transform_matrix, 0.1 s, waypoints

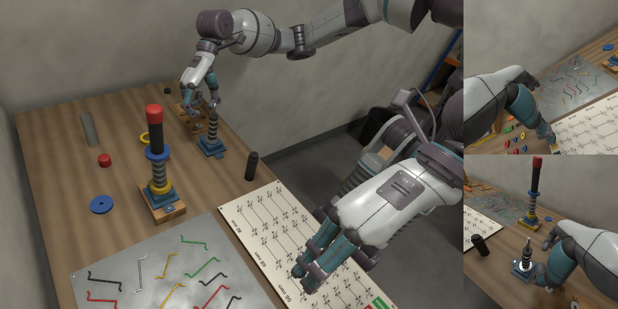R 496 -403 110, -7 34 -94, 98 22 0, 19, tips 24 31 133, 25 86 136, 9 54 93. L 584 143 255, 0 0 -100, -100 0 0, 119, tips 21 13 152, 30 -130 154, 6 -130 154. Base. Camera 874 216 644, -46 -56 -69, -83 55 11
right matrix: -0.203 0.977 -0.073 0.496 0.917 0.215 0.335 -0.403 0.343 0.001 -0.939 0.110; gripper: 0.019; thumb: 0.024 0.031 0.133; index: 0.025 0.086 0.136; middle: 0.009 0.054 0.093
left matrix: 0.000 -1.000 -0.001 0.584 -1.000 0.000 0.000 0.143 0.000 0.001 -1.000 0.255; gripper: 0.119; thumb: 0.021 0.013 0.152; index: 0.030 -0.130 0.154; middle: 0.006 -0.130 0.154
base: 0.000 0.000 0.000

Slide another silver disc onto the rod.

right matrix: 0.076 0.996 0.038 0.490 0.940 -0.085 0.332 -0.428 0.334 0.011 -0.943 0.095; gripper: 0.020; thumb: 0.024 0.030 0.134; middle: 0.009 0.054 0.092
left matrix: 0.001 -1.000 0.000 0.584 -1.000 -0.001 0.000 0.143 0.000 0.000 -1.000 0.256
